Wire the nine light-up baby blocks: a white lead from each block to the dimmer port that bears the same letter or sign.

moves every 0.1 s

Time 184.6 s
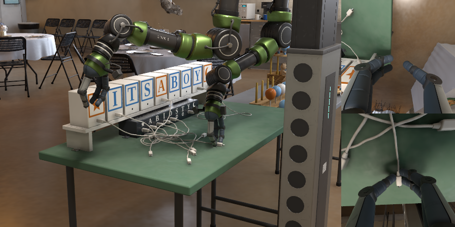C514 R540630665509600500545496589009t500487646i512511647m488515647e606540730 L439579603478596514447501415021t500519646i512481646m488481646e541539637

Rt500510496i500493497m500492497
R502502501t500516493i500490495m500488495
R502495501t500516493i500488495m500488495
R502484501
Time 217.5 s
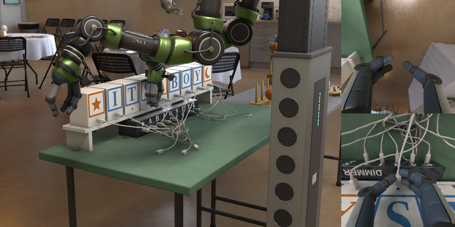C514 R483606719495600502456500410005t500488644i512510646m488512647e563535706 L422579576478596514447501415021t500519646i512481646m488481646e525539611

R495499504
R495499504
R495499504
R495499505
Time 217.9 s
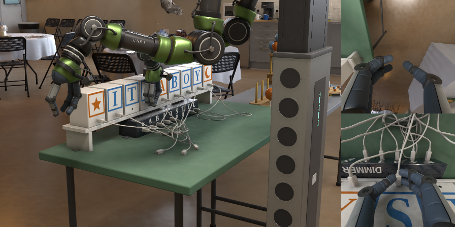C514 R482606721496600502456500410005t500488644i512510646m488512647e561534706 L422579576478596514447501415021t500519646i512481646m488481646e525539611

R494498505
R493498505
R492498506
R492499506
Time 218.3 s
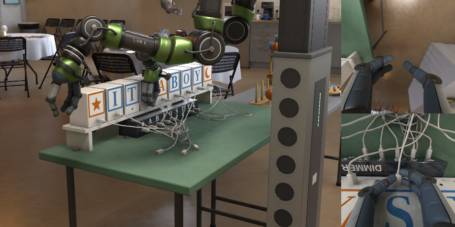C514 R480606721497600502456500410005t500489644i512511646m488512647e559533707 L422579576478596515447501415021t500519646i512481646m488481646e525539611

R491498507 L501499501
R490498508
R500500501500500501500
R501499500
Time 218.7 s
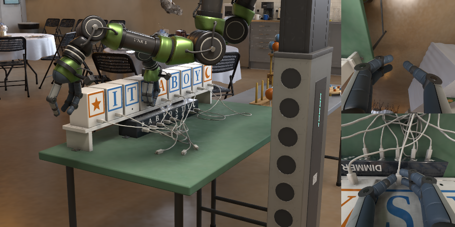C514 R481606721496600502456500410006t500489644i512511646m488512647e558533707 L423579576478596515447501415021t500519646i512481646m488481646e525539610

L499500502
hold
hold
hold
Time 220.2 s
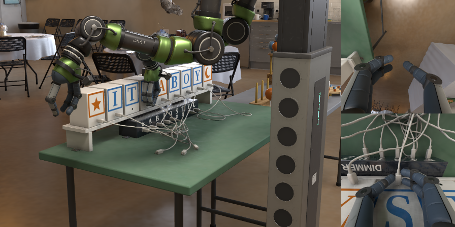C514 R480605721496600503456500410015t500483645i512516646m488516646e560534706 L422579576478596514447501415021t500519646i512481646m488481646e525539611

Rt500497501i500504501m500503500
Ri500501500
hold
Ri500499500
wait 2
R502497499
R507488493500499501500
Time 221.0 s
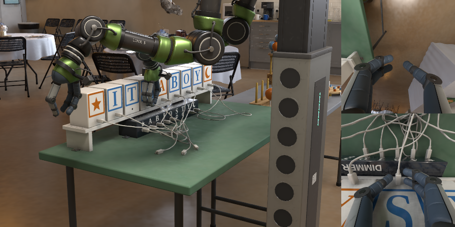C514 R481605721496600502456500410022t500480646i512519647m488519646e560534706 L422579576478596514447501415021t500519646i512481646m488481646e525539611

R514478485500495501500
R523481469500479501500
R530489455500463500500
R533497445499450500500
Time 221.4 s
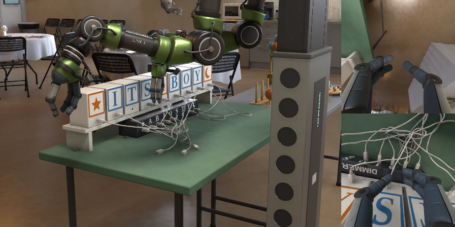C514 R488600710494600501483500402022t500480646i512519647m488519646e571537705 L422579576478597514447501415021t500519646i512481646m488481646e525539611

R534500442499446501500
R534501442499445501500
R534502443499445501500
R533505443499444500500
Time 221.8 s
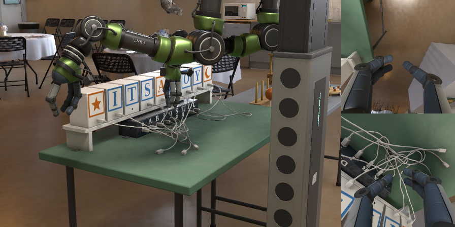C514 R501600690495600497547500412022t500480646i512519647m488519646e591540706 L422579576478596514447501415021t500519646i512481646m488481646e525539611

R533509443498444500500
R532516444498444500500
R531523446498445500500
R529529448498445500500
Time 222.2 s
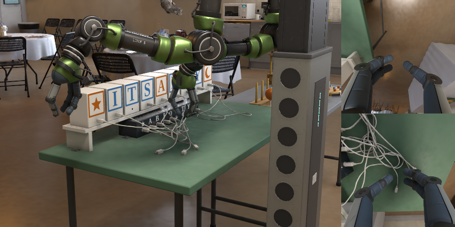C514 R512606671499600494592499461022t500480646i512519647m488519646e601540711 L422579576478597514447501415021t500519646i512481646m488481646e525539611

R528532450498447499500
R524530457498453499500
R519524465498462499500
R512515478498476500500
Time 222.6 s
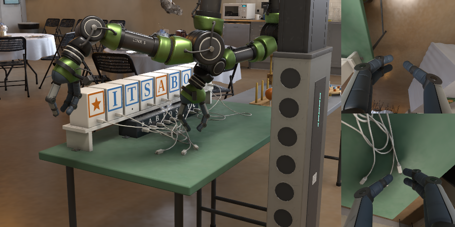C514 R520615657504600494599497514022t500480646i512519647m488519646e602540714 L422579576478596514447501415021t500519646i512481646m488481646e525539611

hold
R503502497
hold
hold
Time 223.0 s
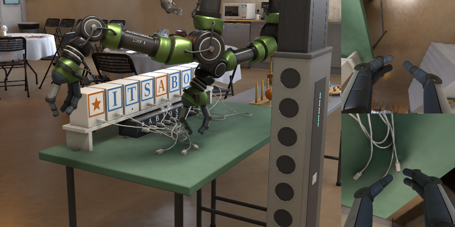C514 R521617655504600493598498520022t500480646i512519647m488519646e602540714 L422579576478596514447501415021t500519646i512481646m488481646e525539611

R503511500500499499500
R505521500500497499500
R505529500500497499500
R504529500499497499500
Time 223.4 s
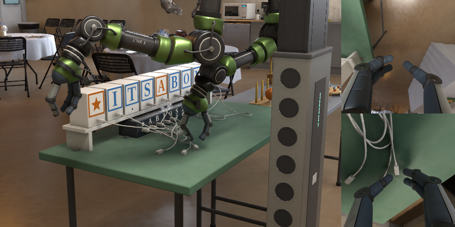C514 R522624655505600493597496522022t500480646i512519647m488519646e601540713 L422579576478596514447501415021t500519646i512481646m488481646e525539611

R503526501
R502521504
R499513507
R498506508
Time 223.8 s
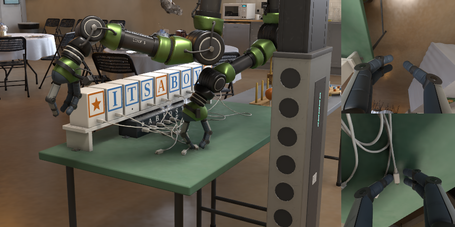C514 R522630656506600492597496524020t500481645i512519647m488519646e600540711 L422579576478596514447501415021t500519646i512481646m488481646e525539611

R499503507
hold
hold
Rt500503501i500496500m500496500
Rt500504500i500495500m500495500
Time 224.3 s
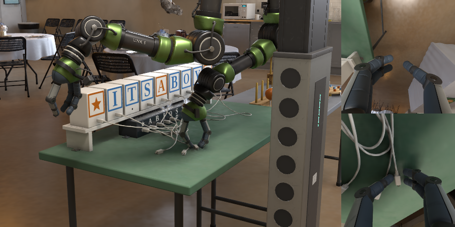C514 R521630657505600492597497524019t500482645i512518647m488518646e600540711 L422579576478596515447501415021t500519646i512481646m488481646e525539611

Ri500495500
Rt500505500i500495500m500495500
Ri500495500m500495500
Rt500504500i500495500m500495500
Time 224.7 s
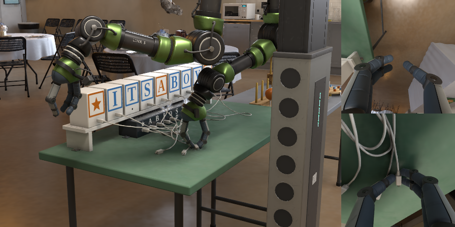C514 R521630657505600493597496524010t500486645i512513647m488513647e600540711 L422579576478596514447501415021t500519646i512481646m488481646e525539611

Rt500499500i500495500m500500499
Rt500503499i500498499m500497499
R502503501t500509496i500494497m500492497
Rt500516493i500490495m500488495
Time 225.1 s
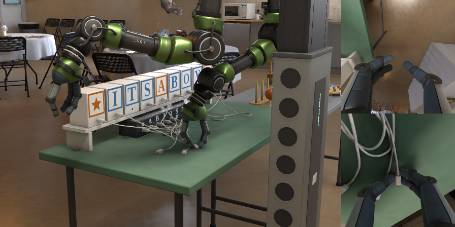C514 R521630657505600493597496524008t500487645i512511646m488512647e600540711 L422579576478596515447501415021t500519646i512481646m488481646e525539611

R502500501t500516493i500489495m500487495
R502490501
R502478501i500489496
R501464500
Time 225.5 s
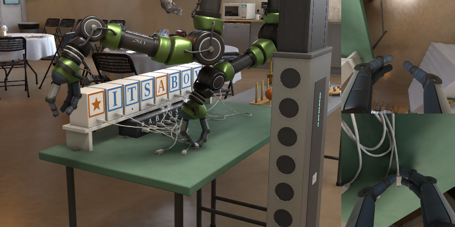C514 R521628658506600493597496524006t500488644i512511646m488512647e601540712 L422579576478596515447501415021t500519646i512481646m488481646e525540611

R502460501
R502469500
hold
R501495500
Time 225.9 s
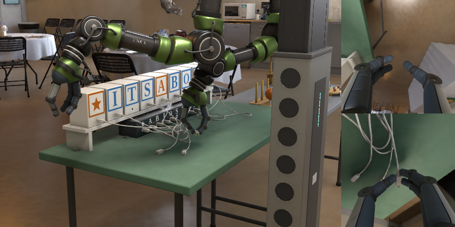C514 R521617658506600493597496524006t500488644i512511646m488512647e604539714 L422579576478596514447501415021t500519646i512481646m488481646e525539611

hold
hold
R507499509500518500500
R512498517500535500500
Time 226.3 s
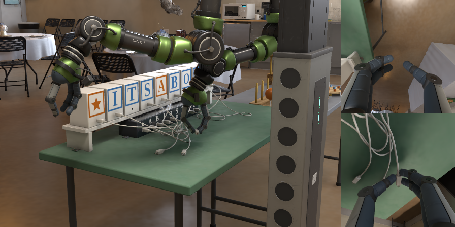C514 R522617659506600492599495513006t500488644i512511646m488512647e604539714 L422579576478596515447501415021t500519646i512481646m488481646e525539611

R517497524500548500500
R517496526500551500500
R518496528500552500500
R518496528499553500500
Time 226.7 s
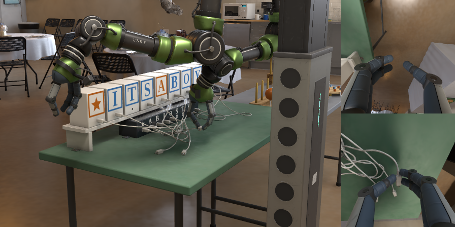C514 R528615668501599490589495454006t500488644i512511646m488512647e608538718 L422579576478596514447501415021t500519646i512481646m488481646e525539611

R520496530499553500500
R521496533499552500500
R523497539499552500500
R524498545499552500500
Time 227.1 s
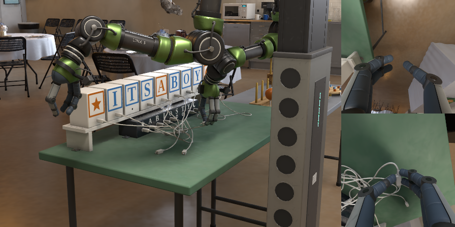C514 R534614681494599489544493411006t500488644i512510646m488512647e612537721 L422579576478596515447501415021t500519646i512481646m488481646e525539611

R523501552499550500500
R521503558499547500500
R519505561499543501500
R517506562499538501500
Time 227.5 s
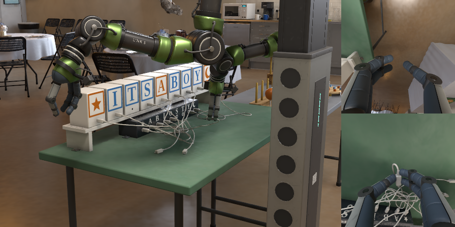C514 R540615701488599492490491401006t500488644i512511646m488512647e621535719 L422579576478596514447501415021t500519646i512481646m488481646e525539611

R515507562499532501500
R510508562499526501500
R498512560499519502500
R484515556500513502500
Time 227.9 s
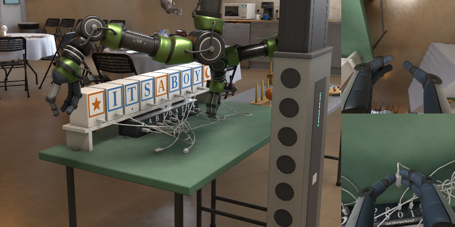C514 R541619723484599494460488409006t500488644i512511646m488512647e626535707 L422579576478596514447501415021t500519646i512481646m488481646e525539611

R469516549500508502500
R460516543
R458513537500502501500
R461509532500502501500
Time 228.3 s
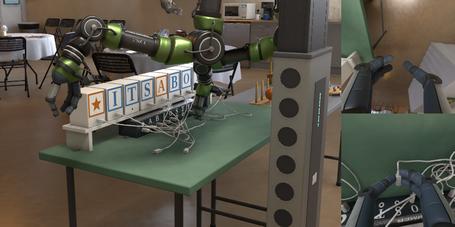C514 R528624737483598494455487412006t500488644i512511646m488512647e610539703 L422579576478596514447501415021t500519646i512481646m488481646e525539611

R466505527
R472503522
R478501517500500501500
R483500513
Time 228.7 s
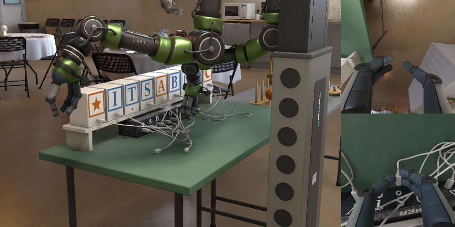C514 R517626744482598494454486412006t500488644i512511646m488512647e598540706 L422579576478596514447501415021t500519646i512481646m488481646e525539611

R490500508
R496500504501500501500
hold
hold
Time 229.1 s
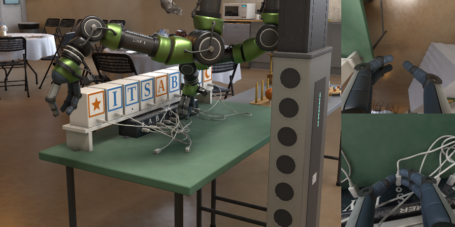C514 R515626745481598494454486412006t500488644i512511646m488512647e595540707 L422579576478596514447501415021t500519646i512481646m488481646e525539611

hold
R500499501
R498500501
R496500502
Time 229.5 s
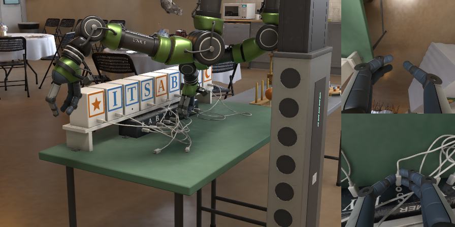C514 R515626745481598495455486412006t500488644i512511646m488512647e595540707 L422579576478596514447501415021t500519646i512481646m488481646e525539611

R495500503
R495500504
R495500504
R495499504
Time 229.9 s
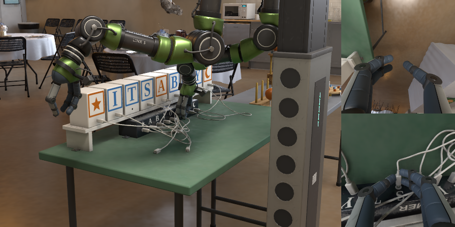C514 R513626746481598495455486412006t500488644i512511646m488512647e593540708 L422579576478596514447501415021t500519646i512481646m488481646e525539611

R495499505
R494498505
R492498506
R491498506
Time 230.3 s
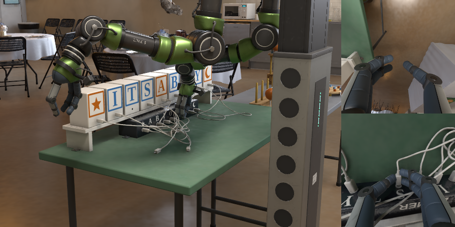C514 R512626747482598494455487412006t500489644i512511646m488512647e591540708 L423579576478596515447501415021t500519646i512481646m488481646e525539611

R490499507
R489498508
R488498509
R500501501500500500500
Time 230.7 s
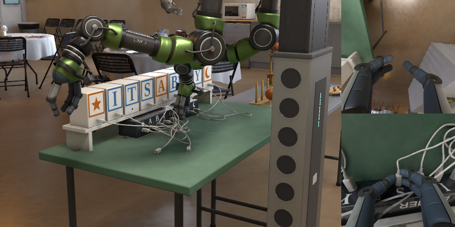C514 R511626748483598494455487412006t500489644i512511646m488513647e589540709 L423579576478596515447501415021t500519646i512481646m488481646e525539611

R503500499
hold
hold
R501500499500500501500
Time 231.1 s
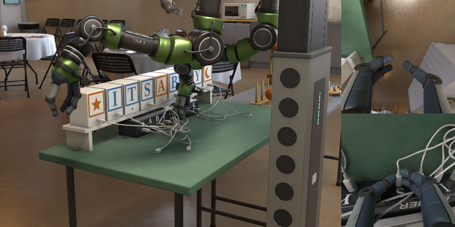C514 R511626748483598494455487412006t500489644i512511646m488513647e590540709 L422579577478597514447501415021t500519646i512481646m488481646e525539611

hold
R501499500
R502499499500501501500
R503499498
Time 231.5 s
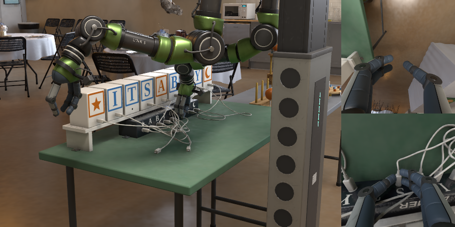C514 R511626748482598494454486412006t500489644i512511646m488512647e590540709 L422579576478596514447501415021t500519646i512481646m488481646e525539611

hold
hold
hold
R501499500
hold
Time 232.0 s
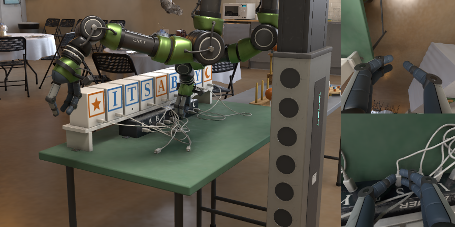C514 R511626748481598494454486412006t500489644i512511646m488512647e591540709 L422579576478596514447501415021t500519646i512481646m488481646e525539611

hold
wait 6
R502499499t500510495i500492496m500490495
R503498498t500501499i500500499m500498498
Rt500493501i500506500m500505500
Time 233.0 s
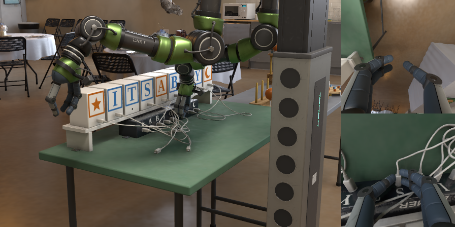C514 R511626747481598494454486412008t500487645i512511646m488513646e591540709 L422579576478597514447501415021t500519646i512481646m488481646e525539611

Rt500492501i500508500m500506500
Rt500492501i500508501m500506500
Rt500496500i500504500m500506500
Rt500499500
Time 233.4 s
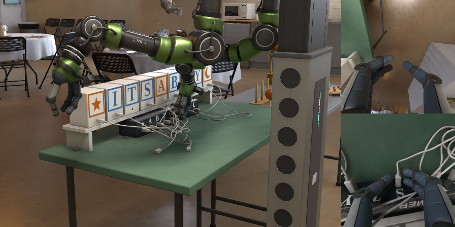C514 R512625747481598494454486412022t500479645i512519646m488519646e591540708 L422579576478596514447501415021t500519646i512481646m488481646e525539611

hold
R501500500t500501500
hold
hold
R502499500
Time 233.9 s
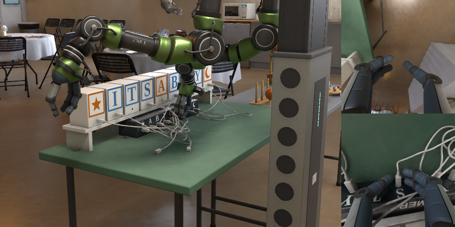C514 R512625747481598494454486412022t500480645i512519646m488520646e591540708 L422579576478596514447501415021t500519646i512481646m488481646e525539611

R507489496
R515478491m500500501
R529474480500498500500
R541477468500495500500m500499500
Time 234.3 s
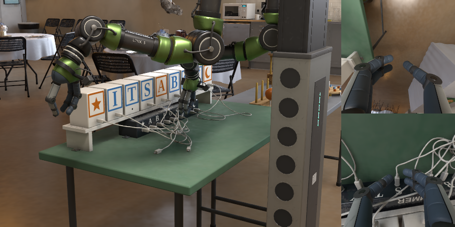C514 R518619743481598494455486412022t500480645i512519646m488520647e598540706 L422579576478597514447501415021t500519646i512481646m488481646e525539611

R545483457501484499500
R541487449501472498500m500498499
R527491442501463498500m500499500
R511495437501459498500
